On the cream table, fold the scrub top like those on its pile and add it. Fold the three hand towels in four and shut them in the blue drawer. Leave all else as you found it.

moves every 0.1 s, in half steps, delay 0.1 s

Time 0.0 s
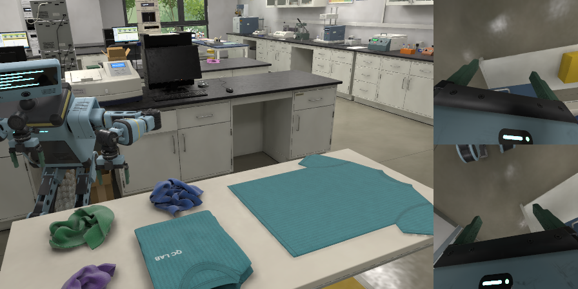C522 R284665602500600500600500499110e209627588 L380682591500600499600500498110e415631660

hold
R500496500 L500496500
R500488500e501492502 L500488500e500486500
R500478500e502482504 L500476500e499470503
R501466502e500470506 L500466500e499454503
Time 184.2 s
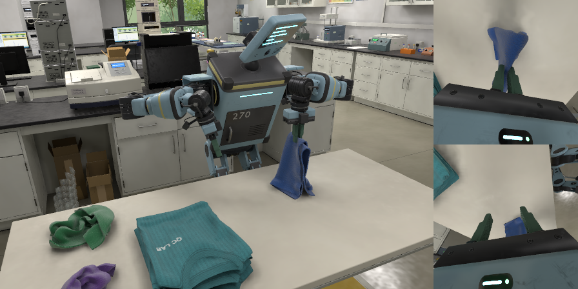C522 R499635556530595497491506599060e412594588 L577625561500600500597500525009e632587612

R508500503503498492500 L519476514500526500497e517470515
R506500504503498492500 L517478515501526502497
R506498504503496492500 L517474515501528502497
R508498503504496494500 L517474515500526500497e514482512
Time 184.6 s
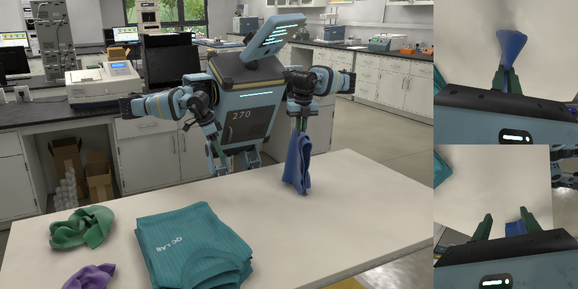C522 R500635557535594500489504599060e411594589 L581620564500600500600500506009e636582615

R507500501504496494500 L517476515500526500497e515470515
R506500504505496491500 L519476514500526500497e516476517
R506498504503498492500 L517474515500526500497e515484515
R506500504503498492500 L517476515502526499497e511490511
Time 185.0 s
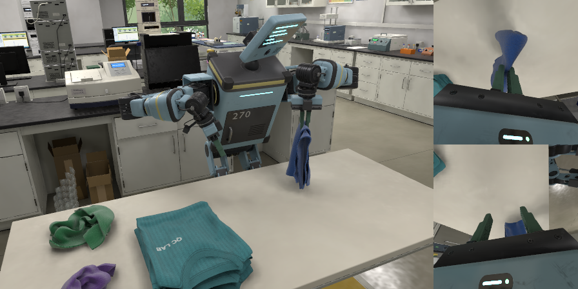C522 R502635557541591504486502599060e410594589 L585614567500600500599500486009e639577619

R508500503503496492500 L517476515502526499500e511478515
R508500503503496492500 L517478515500526500497e515472522
R508498503503496492500 L517474515500526500500e515478520
R506498504503496492500 L517474515500528500500e514484518
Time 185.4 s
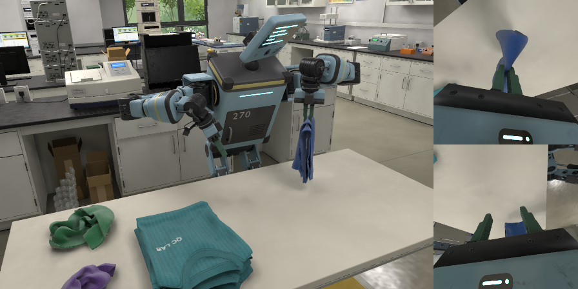C522 R503635558546589507484500599060e410595590 L588609571500600500595500468009e642573622

R506500504504498494500 L516478513500526500500e511482517
L512486508500516500500
R502500499501500497500 L503494503
L500500500500500500497
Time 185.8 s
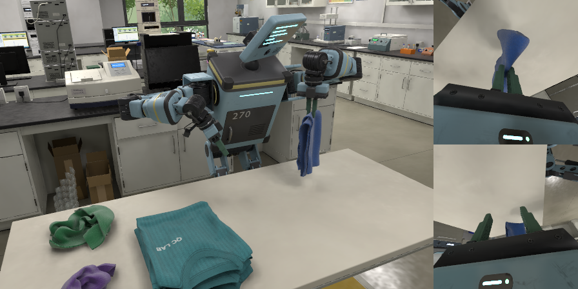C522 R505634559549587510482499598060e410595590 L592604573500600500588500452009e645569625

hold
hold
hold
hold
